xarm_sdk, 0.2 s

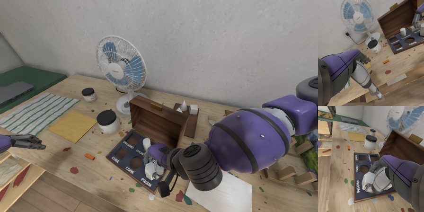R 297 27 225, -15 26 -96, 88 48 0, 33, tips 15 23 124, 24 71 125, 6 71 125, -10 42 57. L 272 389 325, 0 0 -100, -96 29 0, 96, tips 15 12 123, 21 -106 124, 4 -106 125, -13 -107 122. Base. Head 0 43. Camera 142 0 671, 73 0 -68, 0 -100 0
right.set_servo_cartesian([297.1, 26.6, 224.8, -179.7, -17.2, 118.7])
right.set_gripper_position(292)
right.move_thumb(14.8, 22.7, 124.2)
right.move_index(23.9, 70.7, 125.5)
right.move_middle(6.4, 70.6, 125.2)
right.move_ring(-10.1, 42.3, 56.5)
left.set_servo_cartesian([271.7, 389.0, 324.8, -179.9, 0.0, -107.1])
left.set_gripper_position(850)
left.move_thumb(15.1, 12.0, 123.1)
left.move_index(21.1, -105.7, 124.2)
left.move_middle(4.0, -106.2, 125.3)
left.move_ring(-12.5, -106.9, 121.6)
base.move(0.0, 0.0, 0.0)
head.move(0.1, 43.1)

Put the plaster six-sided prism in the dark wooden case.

right.set_servo_cartesian([297.8, 26.7, 221.2, -179.8, -17.2, 118.6])
right.set_gripper_position(162)
right.move_thumb(16.0, 40.6, 120.2)
right.move_index(22.8, 61.3, 123.5)
right.move_middle(5.6, 61.1, 122.4)
right.move_ring(-10.0, 41.6, 57.0)
base.move(0.1, -0.2, 0.0)
